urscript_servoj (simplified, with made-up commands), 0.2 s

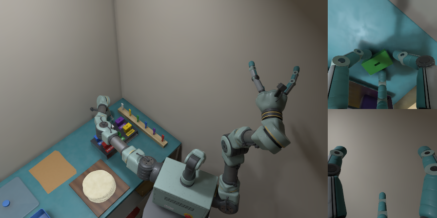R joints 164 -16 34 57 33 -147 165, 229 -145 982, 96 21 18, 27 -86 -44, 142, tips 0 -82 147, 71 41 147, -71 41 147. L joints 73 71 -84 46 -118 89 -8, 422 727 20, 3 10 -99, 73 68 9, 49, tips 0 32 146, 29 -17 146, -29 -17 146. Torso joints 381. Base. Camera -511 -8 1533, 62 19 -76, 37 -93 7
right: servoj([2.8618, -0.2765, 0.5897, 0.9899, 0.5757, -2.5709, 2.8748])
right: rq_move(0)
right: set_thumb([0.000, -0.082, 0.147])
right: set_index([0.071, 0.041, 0.147])
right: set_middle([-0.071, 0.041, 0.147])
left: servoj([1.2814, 1.2478, -1.4650, 0.8005, -2.0557, 1.5601, -0.1448])
left: rq_move(166)
left: set_thumb([0.000, 0.032, 0.146])
left: set_index([0.029, -0.017, 0.146])
left: set_middle([-0.029, -0.017, 0.146])
set_torso([0.381])
set_base([0.000, 0.000, 0.0000])

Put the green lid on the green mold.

left: servoj([1.2735, 1.2478, -1.4627, 0.8012, -2.0509, 1.5514, -0.1404])
left: rq_move(180)
left: set_thumb([0.000, 0.027, 0.146])
left: set_index([0.025, -0.015, 0.146])
left: set_middle([-0.026, -0.015, 0.146])
set_base([0.000, 0.000, -0.0002])
